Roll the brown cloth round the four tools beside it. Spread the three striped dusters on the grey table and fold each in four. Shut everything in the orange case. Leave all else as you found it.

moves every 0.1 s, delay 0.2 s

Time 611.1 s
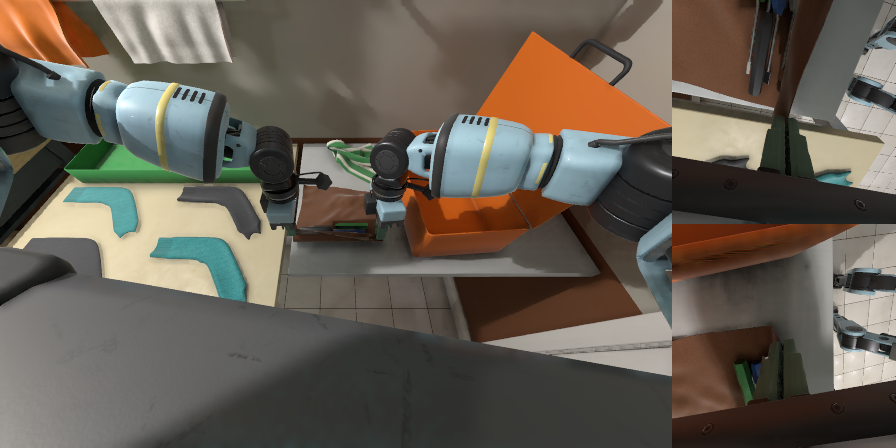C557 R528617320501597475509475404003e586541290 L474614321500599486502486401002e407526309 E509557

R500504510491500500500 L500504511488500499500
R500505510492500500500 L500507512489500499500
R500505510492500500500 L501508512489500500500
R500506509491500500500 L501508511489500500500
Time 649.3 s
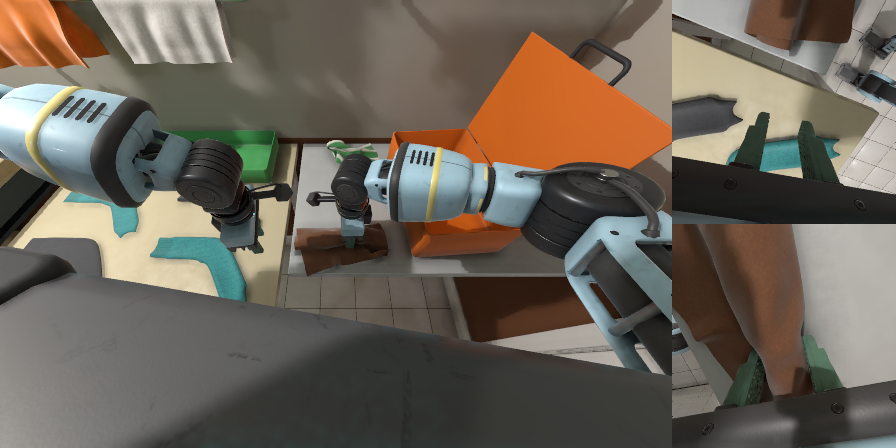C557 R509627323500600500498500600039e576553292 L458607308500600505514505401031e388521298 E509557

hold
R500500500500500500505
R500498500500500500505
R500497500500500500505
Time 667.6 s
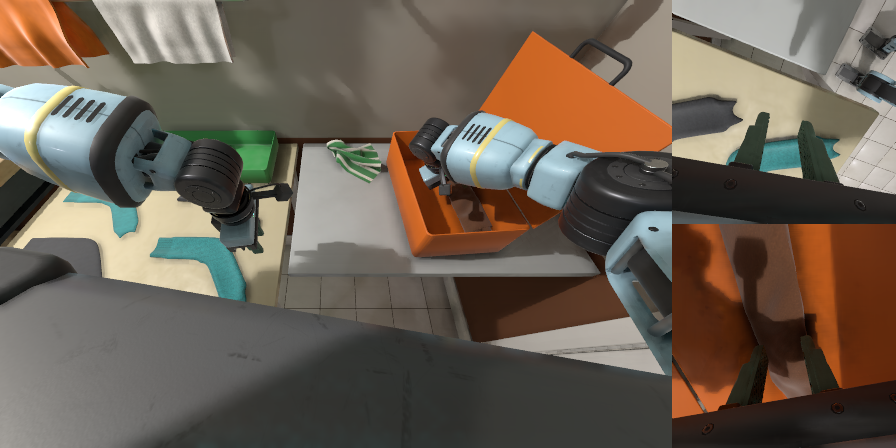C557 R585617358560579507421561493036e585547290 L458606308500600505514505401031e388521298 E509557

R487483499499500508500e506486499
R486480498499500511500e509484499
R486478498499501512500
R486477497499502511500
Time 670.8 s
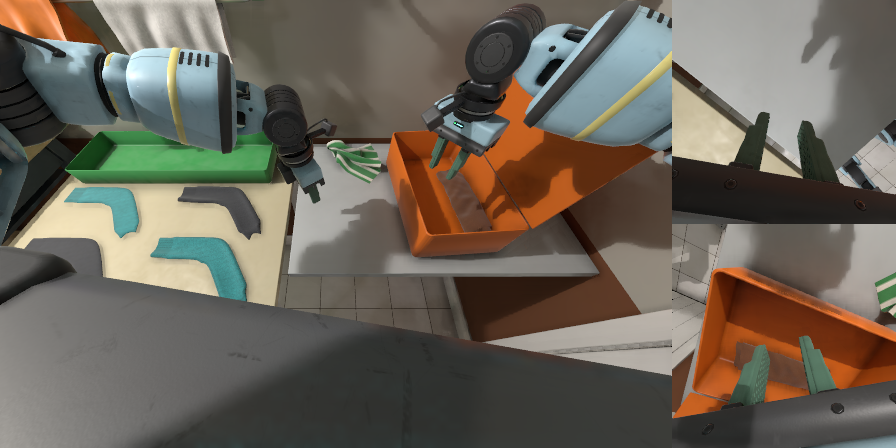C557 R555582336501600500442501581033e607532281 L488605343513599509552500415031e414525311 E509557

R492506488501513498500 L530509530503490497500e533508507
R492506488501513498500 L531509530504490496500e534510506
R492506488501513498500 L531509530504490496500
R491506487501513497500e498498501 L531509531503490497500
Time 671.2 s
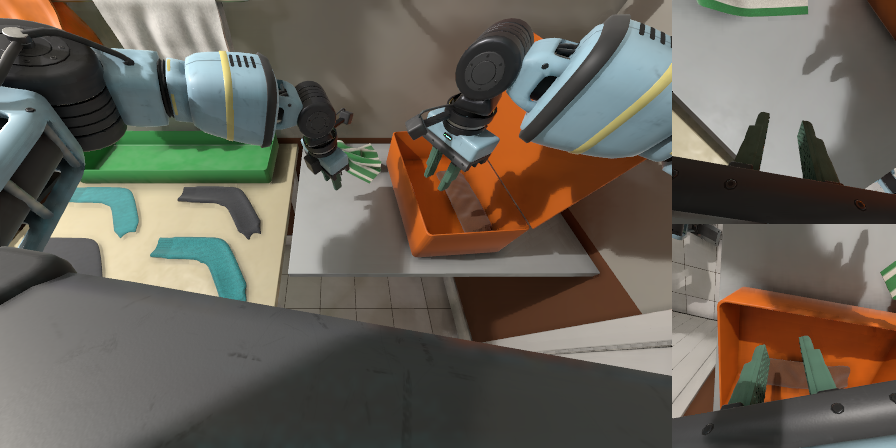C557 R551584331504600501459501591033e607532280 L501608356516598515564501424031e428529314 E509557

R492506487500513497500e497497502 L530509531503490497500
R491506488500513498500 L530509530504490496500
R492507488501512498500 L528511528504490497500
R492505490501511498500 L525510525503492497500
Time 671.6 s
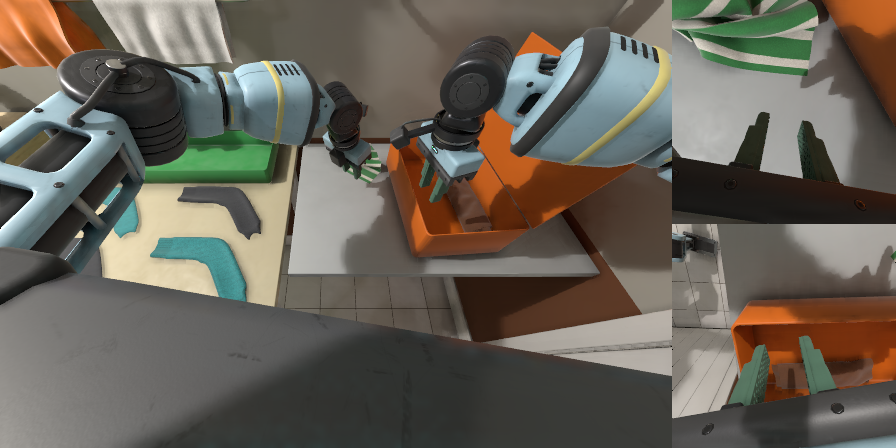C557 R548587325508600501479501598033e606532281 L514612369518596521575500434031e445537315 E509557

R494505492500509499500 L518512518502494498500
R495505494500507500500 L511514513502496499500
R497504496501506500500 L506514508
R498503497501505500500 L503513504
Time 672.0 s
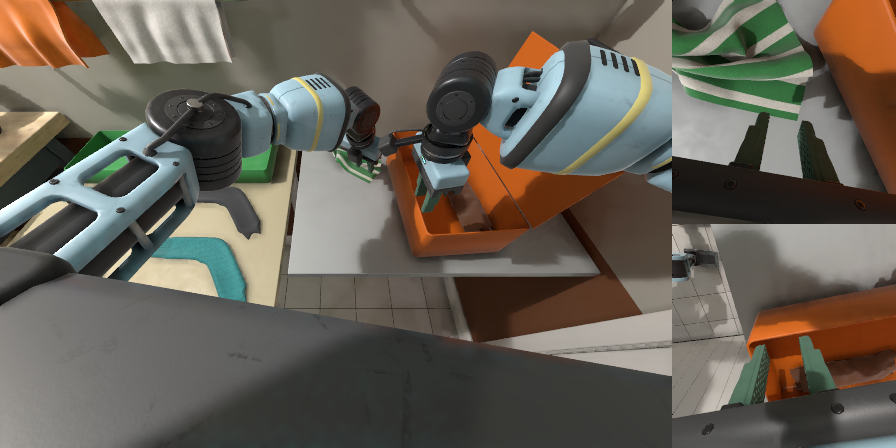C557 R545589321510600500492501600033e605533282 L522617378519595526581500442031e459545311 E509557

R498503498 L501510502
R499502499500502500500 L501507501
L500503502
hold
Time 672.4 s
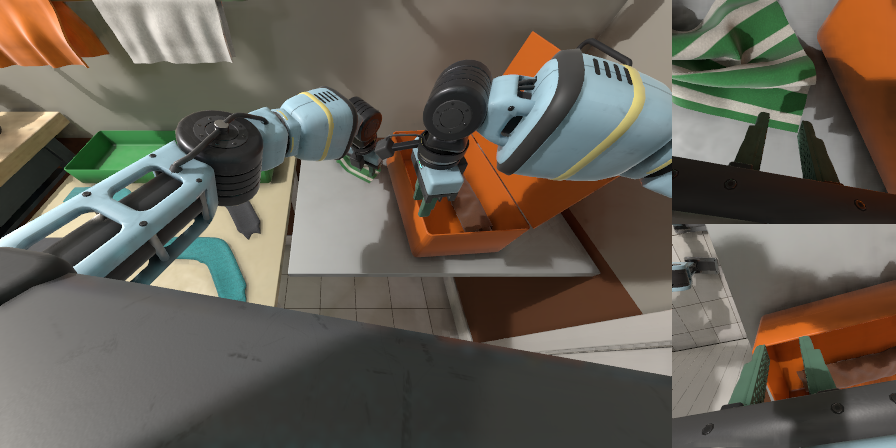C557 R544590320510599500498500600033e605534282 L523621379519595526581500442031e463549310 E509557

hold
hold
L499503500
L499506501
L499508501
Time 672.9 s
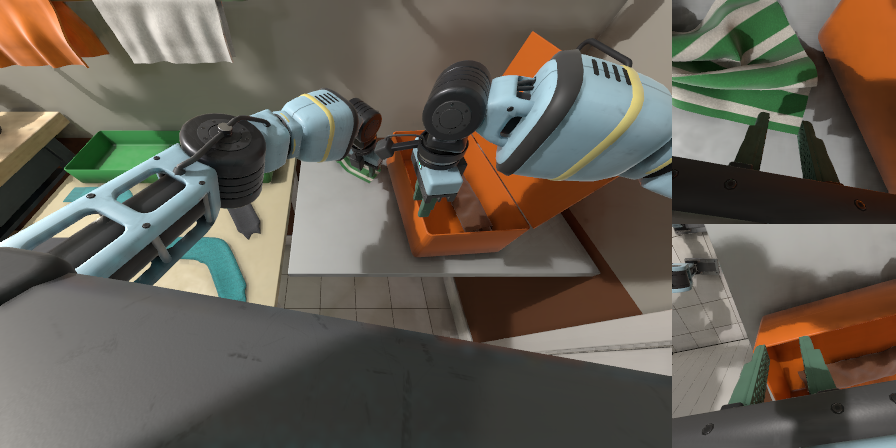C557 R544590320510599500498500600033e605534282 L523622379519595527581500442031e463549309 E509557

L499508501
L499507501
L499506501
L500504501
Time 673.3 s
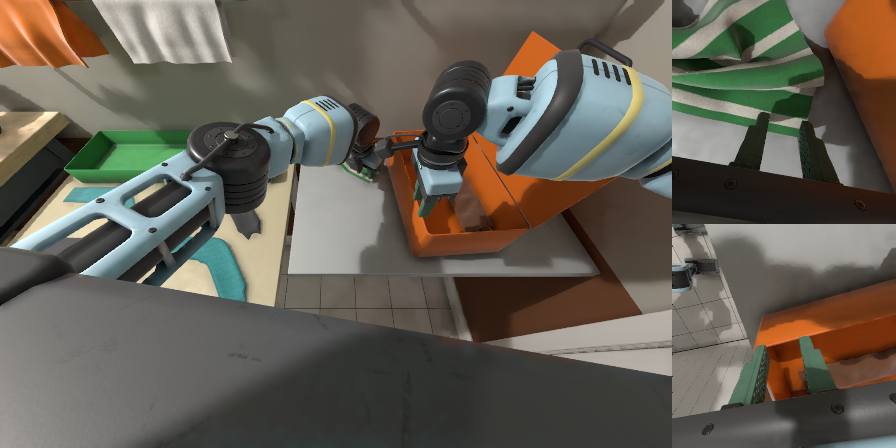C557 R544590320510599500498500600033e605534282 L523625380519595526581500442031e465552308 E509557

hold
L500500500
hold
hold
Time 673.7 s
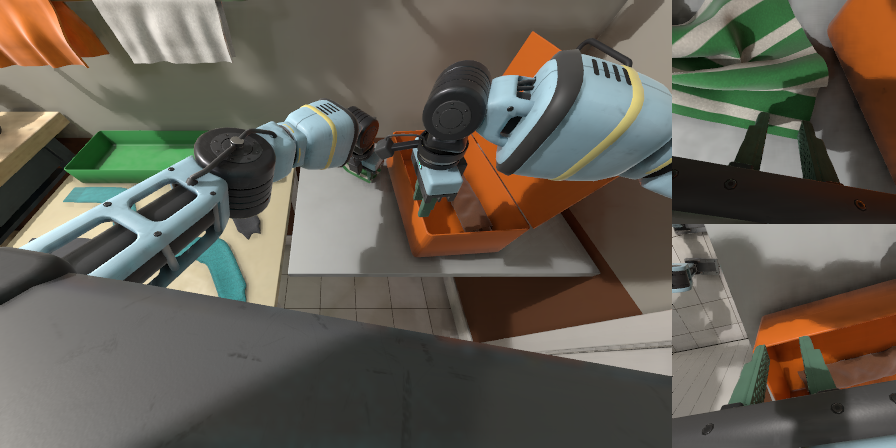C557 R544590320510599500498500600033e605534282 L523626380519595526581500442031e466553308 E509557

L500501500
L501502501
L501503501
L501503500
hold
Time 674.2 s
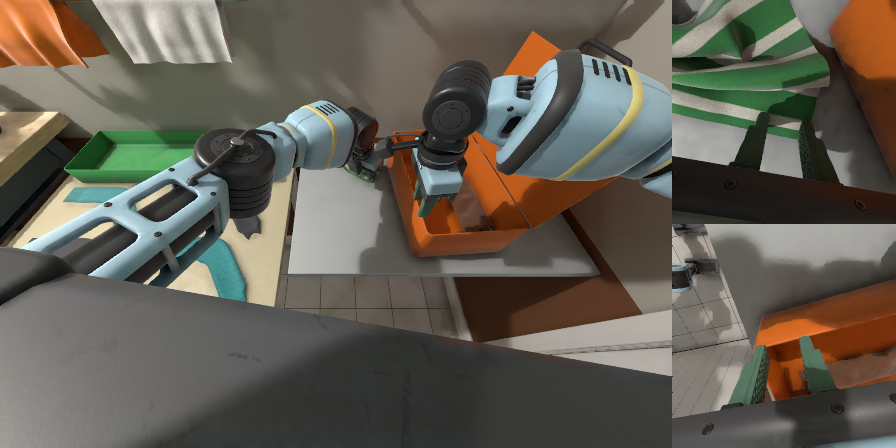C557 R544590320510599500498500600033e605534282 L523627380519595527581500442031e467554307 E509557

L500502501500500500496
L500503501
L501503500
L501504500
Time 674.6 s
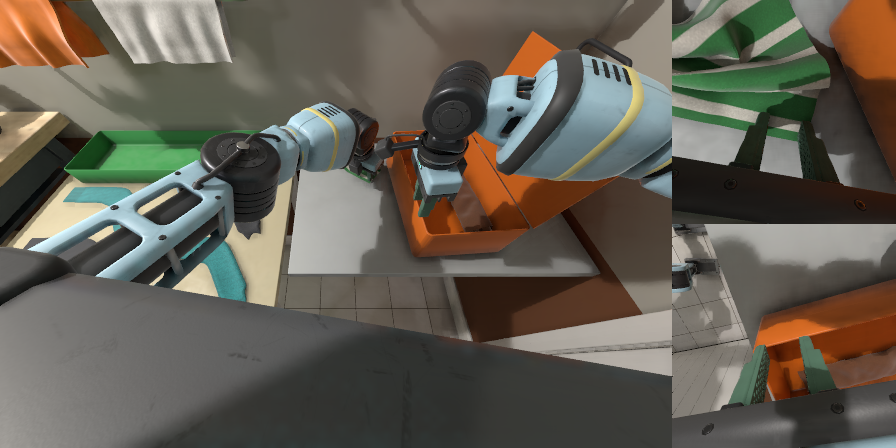C557 R544590320510599500498500600033e605534282 L523628381519595527581500442027e469554306 E509557

L500504500500500500494
L500503499
L499503500500500500496
hold
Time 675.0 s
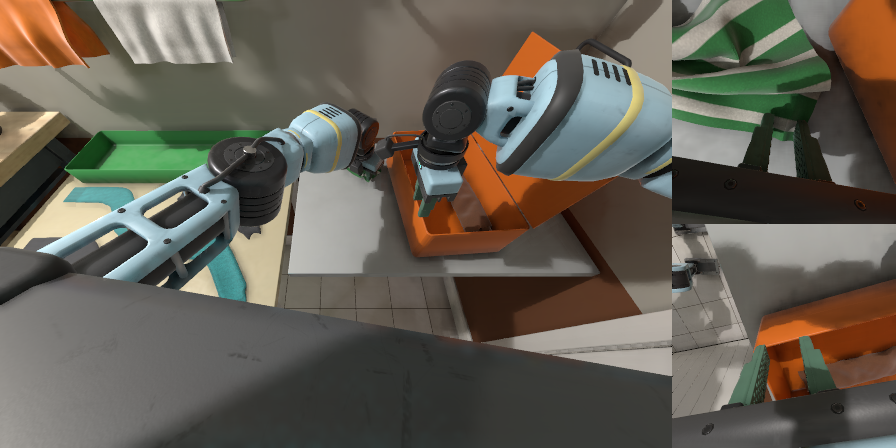C557 R544590321510599500498500600033e605534282 L523628381519594527581500442021e469555306 E509557

L499503499499500500495
hold
hold
hold
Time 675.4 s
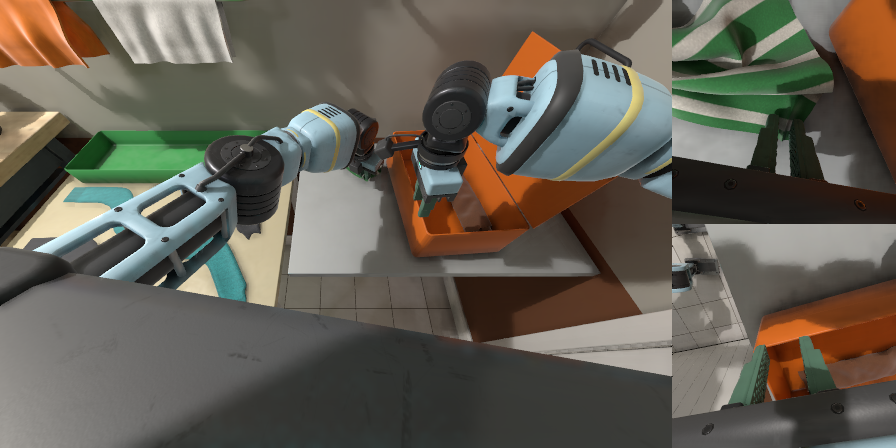C557 R544590320510599500498500600033e605534282 L523628381519594527581500442013e469555306 E509557

L500503500500501500497
L500503500500501500497
L500503499500500500497
hold
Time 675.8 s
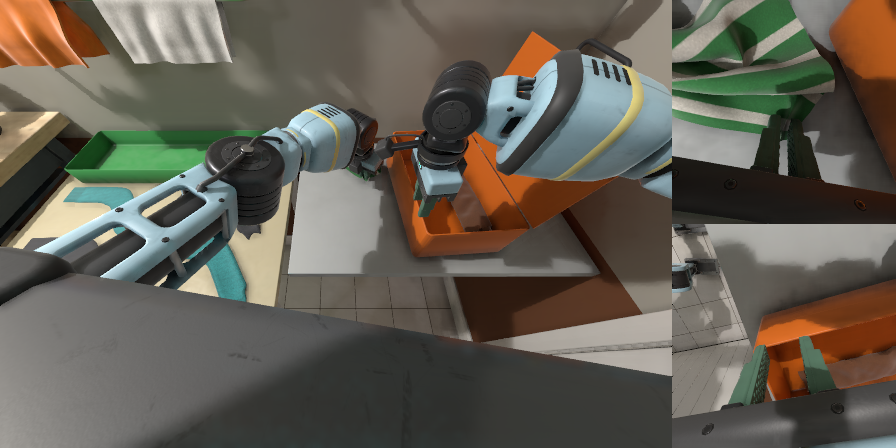C557 R544590320510599500498500600033e605534282 L523628381520594526581500441009e469555306 E509557

L500503500500500501495
hold
L500503499
hold
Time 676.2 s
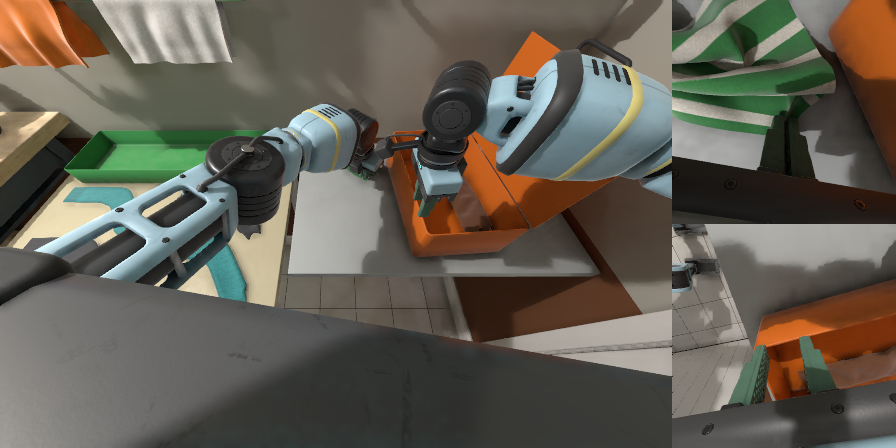C557 R544590320510599500498500600033e605534282 L523628381519594527581501441002e470555306 E509557

hold
hold
L499500499
L498500497499500500500
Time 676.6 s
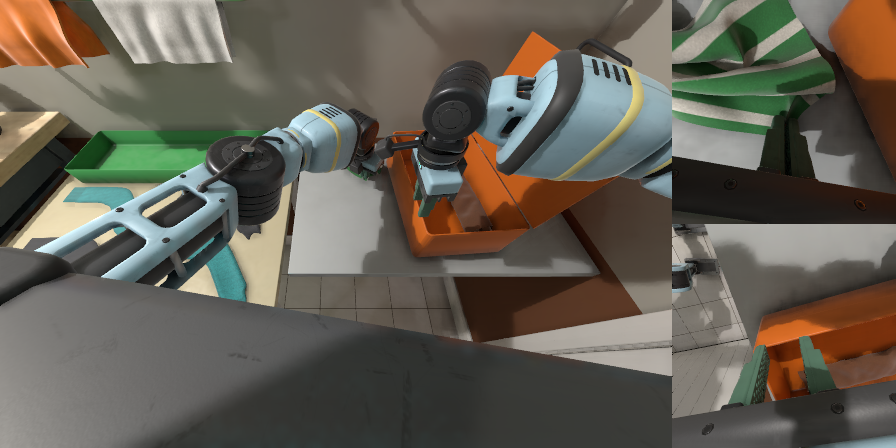C557 R544590320510599500498500600033e605534282 L523628381519594527581501441002e469555306 E509557

L497498496
L496494495
L496492494
L494492491499499500500
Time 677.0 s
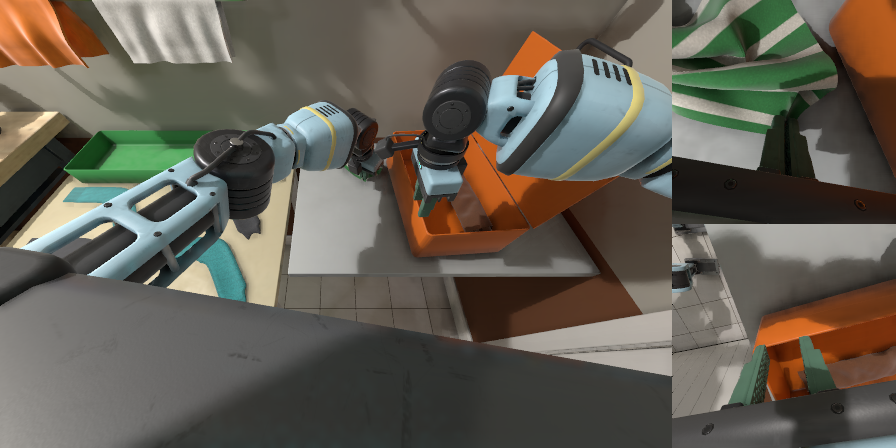C557 R544590320510599500498500600033e605534282 L522627379519595526581500441002e463552309 E509557

L491494485498500500500
L487495481498501501500
L485497476497501502500
L484498473497500502500e472485506
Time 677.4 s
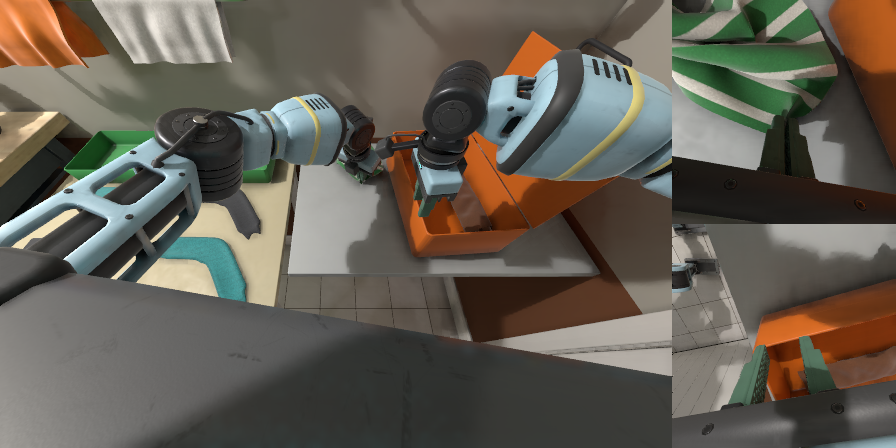C557 R544590320510599500498500600033e605534282 L518624373518595525581500441002e452547313 E509557

L483499472497501502500e473485504
L482499473497501502500e475487503
L483498473497501502500e478489502
L483499472496501502500e479490501
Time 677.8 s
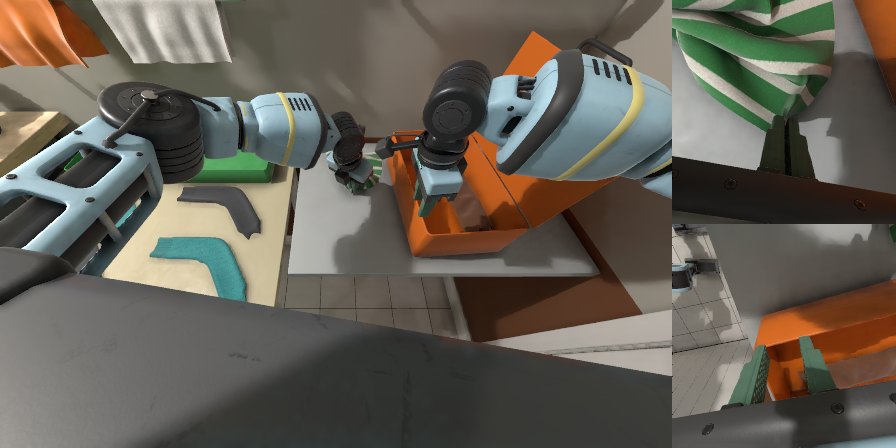C557 R544590320510599500498500600033e605534282 L511623361516596521581500441002e440541315 E509557

L483498472497501502500
L483499472497501502500
L483499473497501502500
L482500473497501502500
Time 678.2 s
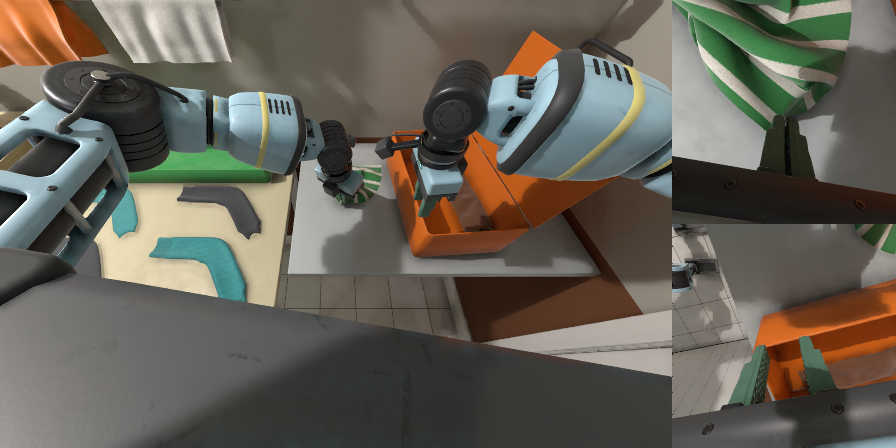C557 R544590320510599500498500600033e605533282 L504622349513598517580500440002e431536315 E509557

L483500473498501502500
L483501473498501502500e483491497
L483501472498501502500
L483500473498501502500
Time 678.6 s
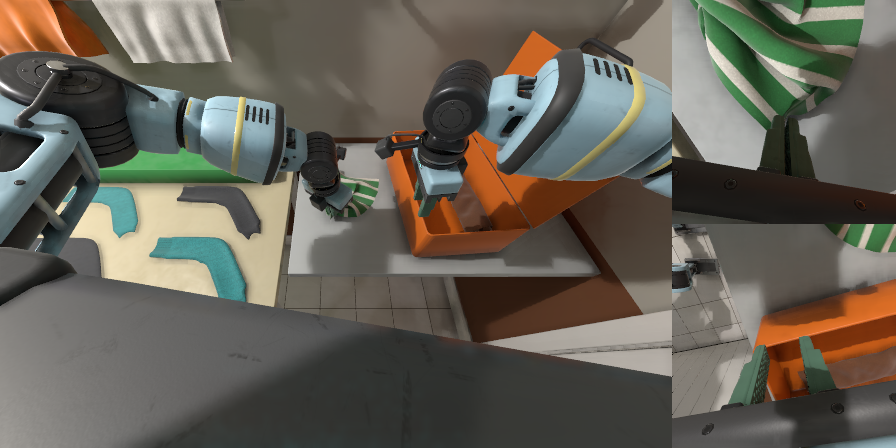C557 R544590320510599500498500600033e605534282 L496622337511598514579500439002e423534314 E509557

L483501472497501501500
L483501473498501501500
L483501472498501502500e485495496
L483500472498501502500e487495496
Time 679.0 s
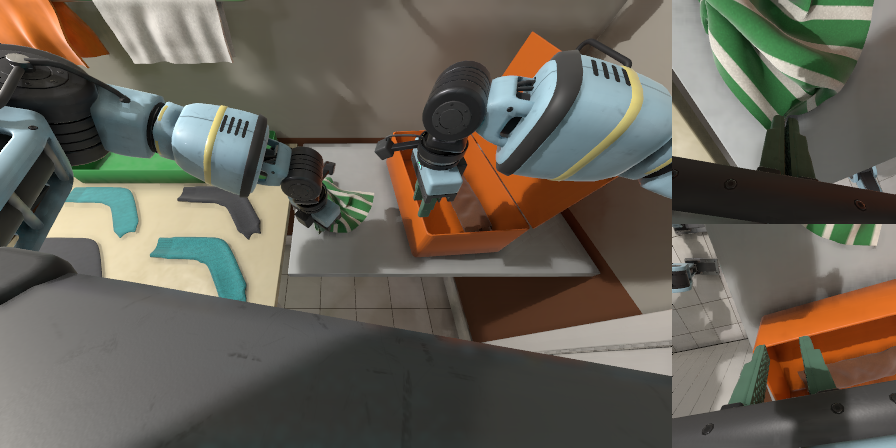C557 R544590320510599500498500600033e605534282 L489622325509599511578499437002e416532312 E509557

L484500474498501502500e486497496
L485502476498501501500e489497497
L489501482498501501500e492498498
R500500500 L492500488
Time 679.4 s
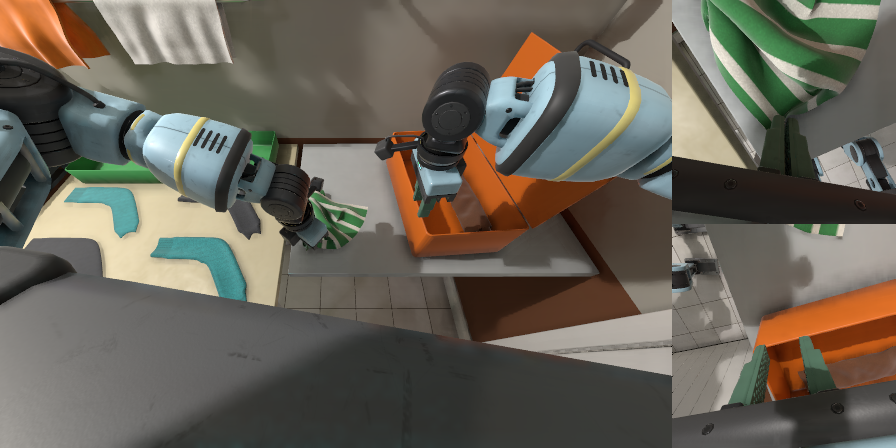C557 R544590321510599500498500600033e605534282 L482622314507599508577499436002e410531311 E509557

L496499495
L499500498
hold
hold
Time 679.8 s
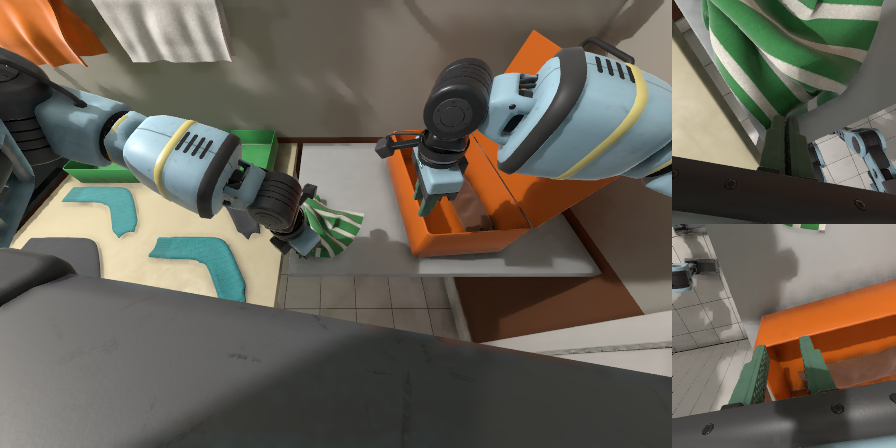C557 R544589320510599500498500600033e605533282 L480621310507600507577499436002e409530310 E509557

R497501501500497500500
R494503503500493500500
R490505506499489501500
R486506507499486501500
R484506508500483501500
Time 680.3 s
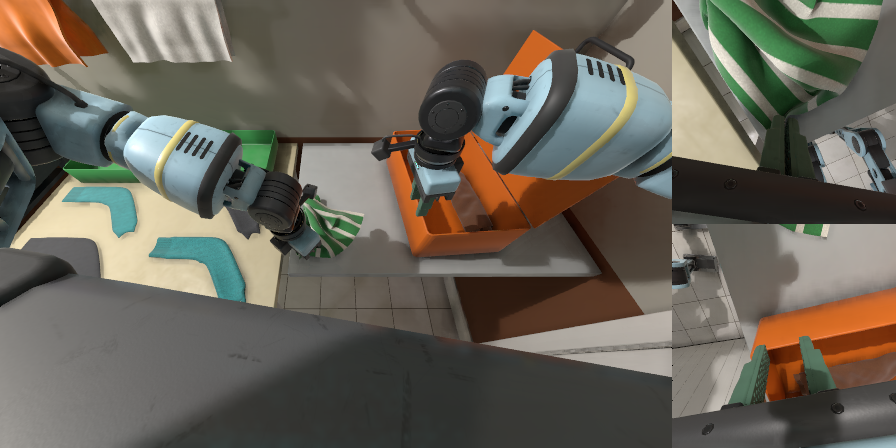C557 R542591322510600501489500599033e603534283 L480621310507600507577499436002e409530310 E509557

R484507508500483501500
R484507508499483501500
R484507508499483501500e488501505
R484506508500483502500
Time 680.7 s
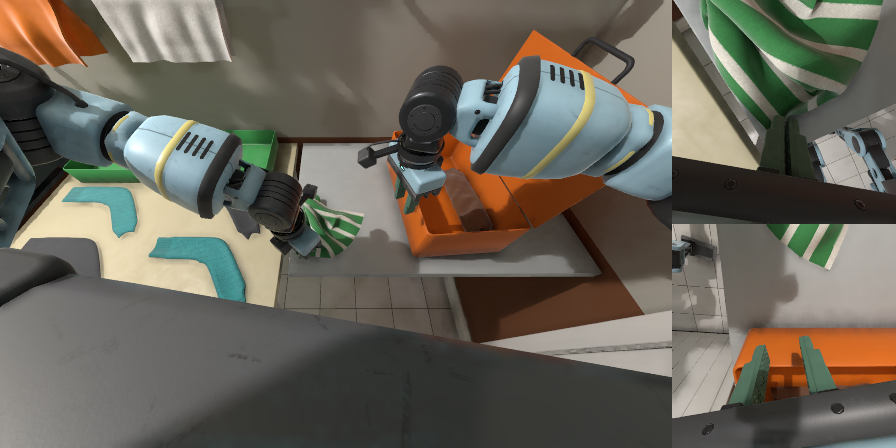C557 R535593325508600502464501593033e597536286 L480621310507600507577499436002e409530310 E509557

R484507508500483502500
R485509507499483501500
R486508508499483501500
R487509508499483501500
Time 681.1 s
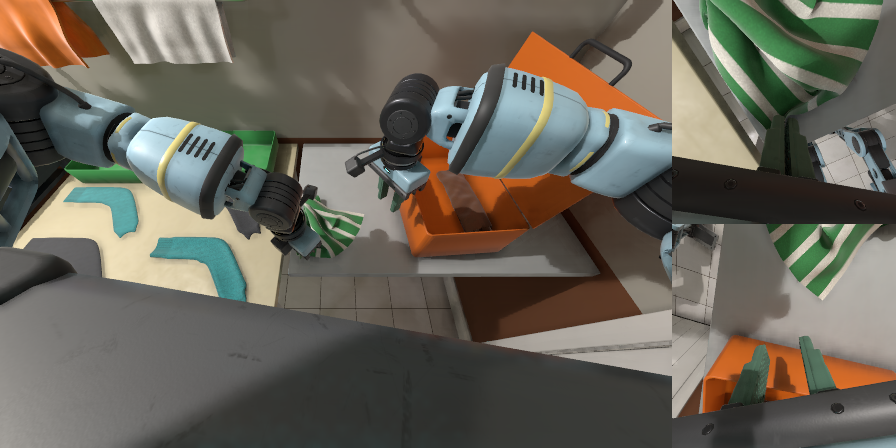C557 R528597329505600503441500581033e591538289 L480622310507600507577499436002e409530310 E509557

R488512508499483501500
R489514507499483501500
R490515507499484501500
R491515508499483501500
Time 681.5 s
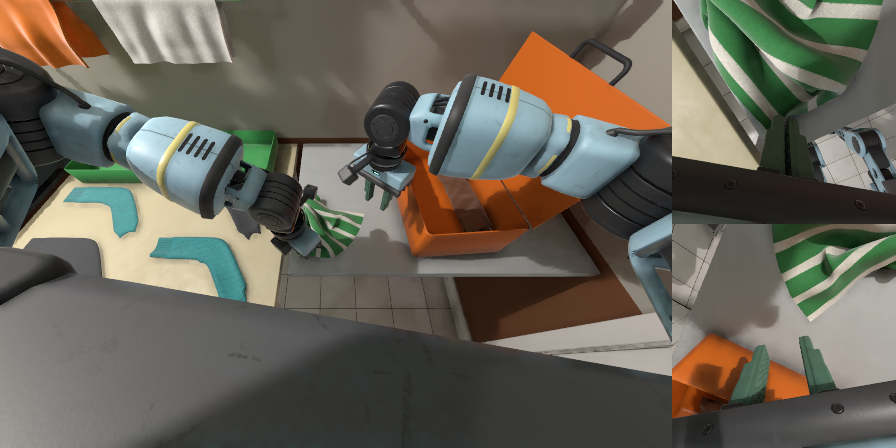C557 R523602332503600502422501563033e586541291 L480622310507600507577499436002e409530310 E509557

R490515508499483501500
R490514507499483501500
R490515507499483500500e487504502
R491515507499483500500
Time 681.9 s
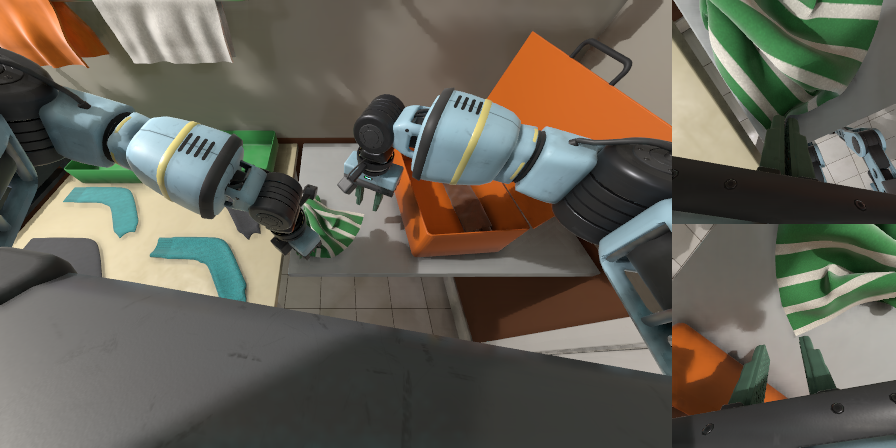C557 R519609336501600501409501541033e580545292 L480622310507600507577499436002e409530310 E509557

R491514507499484501500
R492515505499487501500
R494515504500490501500
R496516503500494500500
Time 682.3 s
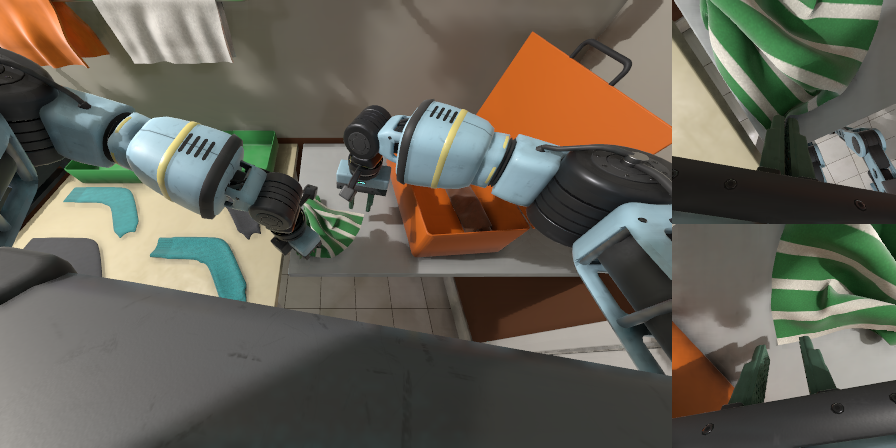C557 R515615339500600500402500519033e575548293 L480622310507600507577499436002e409530310 E509557

R498515502
R499512501500499500500
R500509500
hold
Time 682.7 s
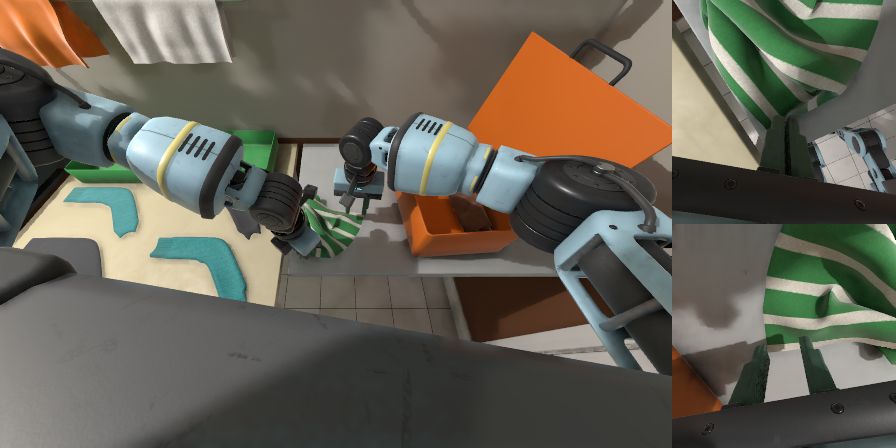C557 R514621340500600500401500513033e572552292 L480622310507600507577499436002e409530310 E509557

hold
hold
R500503500500502500500
R501506501500504500500
R501508502501505500500
